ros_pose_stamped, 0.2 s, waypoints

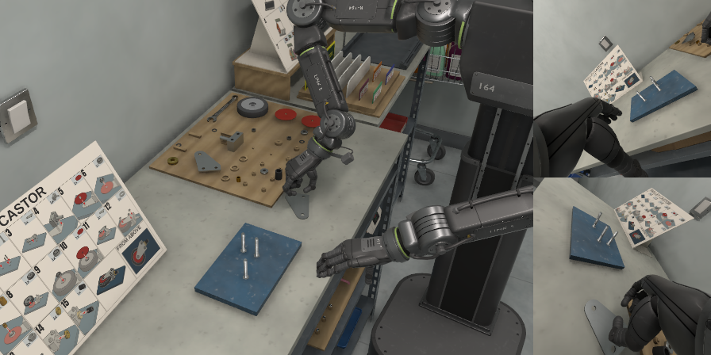R 339 -403 45, 0 0 -100, 78 -63 0, 9, tips 14 24 91, 15 55 92, 5 37 62, -8 33 55, -18 33 50. L 588 -168 120, 12 -27 -96, -41 87 -29, 81, tips 13 10 103, 18 -89 104, 3 -90 105, -11 -90 102, -24 -88 86. Base. Camera 1316 100 938, -68 -41 -61, -52 85 0
right_pose: {position: {x: 0.3386, y: -0.4028, z: 0.0450}, orientation: {x: -0.903, y: -0.430, z: -0.001, w: 0.001}}
right_gripper: {position: 0.0090}
right_thumb: {thumb_x: 0.0144, thumb_y: 0.0242, thumb_z: 0.0912}
right_index: {index_x: 0.0150, index_y: 0.0546, index_z: 0.0920}
right_middle: {middle_x: 0.0054, middle_y: 0.0370, middle_z: 0.0621}
right_ring: {ring_x: -0.0080, ring_y: 0.0334, ring_z: 0.0552}
right_little: {little_x: -0.0183, little_y: 0.0327, little_z: 0.0500}
left_pose: {position: {x: 0.5881, y: -0.1676, z: 0.1198}, orientation: {x: -0.215, y: 0.965, z: -0.144, w: 0.032}}
left_gripper: {position: 0.0806}
left_thumb: {thumb_x: 0.0126, thumb_y: 0.0104, thumb_z: 0.1033}
left_index: {index_x: 0.0177, index_y: -0.0891, index_z: 0.1042}
left_middle: {middle_x: 0.0033, middle_y: -0.0896, middle_z: 0.1052}
left_ring: {ring_x: -0.0105, ring_y: -0.0901, ring_z: 0.1021}
left_little: {little_x: -0.0237, little_y: -0.0879, little_z: 0.0857}
base: {forward: 0.0000, left: 0.0000, turn_left: 0.000}

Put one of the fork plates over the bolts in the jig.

right_pose: {position: {x: 0.3365, y: -0.4006, z: 0.0294}, orientation: {x: -0.936, y: -0.351, z: 0.002, w: -0.003}}
right_gripper: {position: 0.0311}
right_thumb: {thumb_x: 0.0124, thumb_y: 0.0086, thumb_z: 0.0921}
right_index: {index_x: 0.0124, index_y: 0.0705, index_z: 0.0919}
right_middle: {middle_x: 0.0054, middle_y: 0.0369, middle_z: 0.0622}
right_ring: {ring_x: -0.0080, ring_y: 0.0334, ring_z: 0.0553}
right_little: {little_x: -0.0182, little_y: 0.0327, little_z: 0.0501}
left_pose: {position: {x: 0.5884, y: -0.1675, z: 0.1196}, orientation: {x: -0.215, y: 0.965, z: -0.144, w: 0.031}}
